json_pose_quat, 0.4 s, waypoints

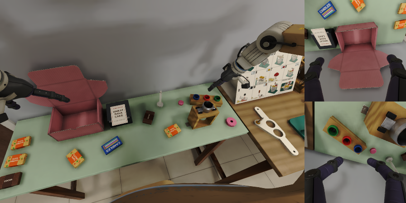R 475 -443 181, 28 13 -95, -33 94 3, 49, tips 0 -33 146, 0 33 147. L 437 249 332, 34 -3 -94, 8 100 0, 126, tips 0 75 146, 0 -74 147. Base. Camera 89 -20 692, 59 -16 -80, -26 -97 0
{"right": {"position": [0.475, -0.443, 0.181], "rotation": [0.149, -0.164, 0.974, 0.041], "gripper": 0.049, "thumb": [0.000, -0.033, 0.146], "index": [0.000, 0.033, 0.147]}, "left": {"position": [0.437, 0.249, 0.332], "rotation": [0.171, 0.039, 0.984, -0.006], "gripper": 0.126, "thumb": [0.000, 0.075, 0.146], "index": [0.000, -0.074, 0.147]}, "base": [0.000, 0.000, 0.000]}

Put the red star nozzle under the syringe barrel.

{"right": {"position": [0.487, -0.452, 0.142], "rotation": [0.149, -0.094, 0.984, 0.019]}, "left": {"position": [0.437, 0.249, 0.333]}}
